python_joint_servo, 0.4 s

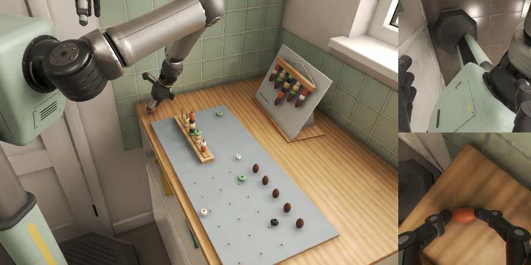R joints -66 141 30 109 -19 14 159, 506 -170 19, 5 44 -90, 100 -6 2, 28, tips 0 -26 145, 23 103 129, 0 20 147, -23 103 129. L joints 162 -12 -95 82 -65 85 -127, 225 -168 481, -22 3 -98, -82 -55 16, 126, tips 0 76 145, 23 -74 147, 0 -74 147, -23 -74 147. Torso joints 754. Camera -411 -705 728, 73 27 -63, 35 -94 1
right.servo_j([-1.146, 2.461, 0.530, 1.897, -0.324, 0.247, 2.780])
right.gripper.move(0.028)
right.move_thumb(0.000, -0.026, 0.145)
right.move_index(0.023, 0.103, 0.129)
right.move_middle(0.000, 0.020, 0.147)
right.move_ring(-0.023, 0.103, 0.129)
left.servo_j([2.825, -0.204, -1.656, 1.427, -1.139, 1.476, -2.209])
left.gripper.move(0.126)
left.move_thumb(0.000, 0.076, 0.145)
left.move_index(0.023, -0.074, 0.147)
left.move_middle(0.000, -0.074, 0.147)
left.move_ring(-0.023, -0.074, 0.147)
torso.move(0.754)

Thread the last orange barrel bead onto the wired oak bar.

right.servo_j([-1.144, 2.459, 0.529, 1.899, -0.325, 0.240, 2.782])
right.gripper.move(0.009)
right.move_thumb(0.000, -0.020, 0.144)
right.move_index(0.023, 0.102, 0.130)
right.move_middle(0.000, 0.014, 0.145)
right.move_ring(-0.023, 0.102, 0.130)
left.servo_j([2.826, -0.206, -1.661, 1.423, -1.136, 1.480, -2.212])
